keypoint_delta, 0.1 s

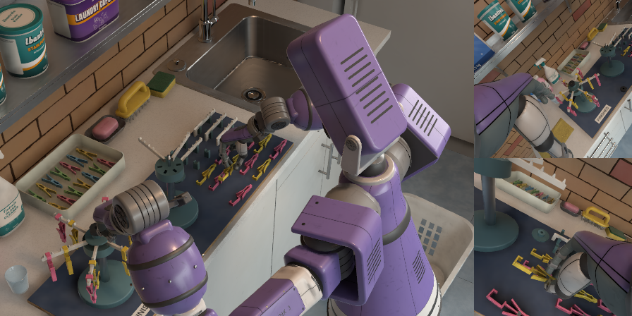R -3 1398 1477, -7 98 -16, -87 2 50, 7, tips 15 35 124, 23 57 125, 6 57 125, -10 42 56. L -197 1028 875, 0 100 0, 62 0 -78, 90, tips 15 6 124, 23 -99 125, 6 -99 125, -10 -40 66. Base. Camera 1477, 1 68 73, 100 -1 0

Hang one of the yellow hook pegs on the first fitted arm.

R499499517477488467489489460t502513496i499493498m500494497r500500500 L500500500503500496497500503t500500500i500500500m500500501r500500500 B500500500
